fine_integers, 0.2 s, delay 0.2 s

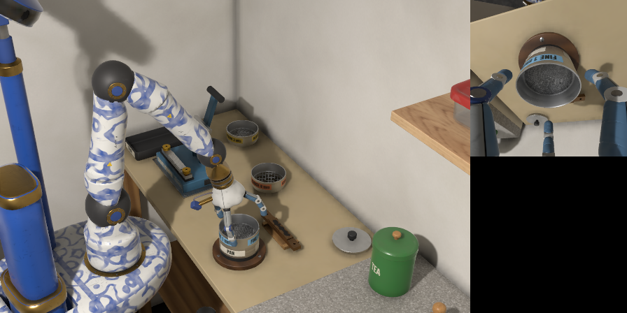R 377 -126 107, 26 -11 -96, 77 62 13, 127, tips 0 -72 147, 62 36 147, -62 35 147. Base. Camera -570 -1270 1333, 52 64 -56, 77 -64 -1
37681,-12594,10746,12608,25650,138,12677,0,-7161,14669,6191,3563,14682,-6164,3544,14701,0,0,0

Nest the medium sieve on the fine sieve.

37743,-12581,11031,12606,25657,132,12653,0,-7098,14669,6218,3573,14675,-6260,3600,14687,1,0,0
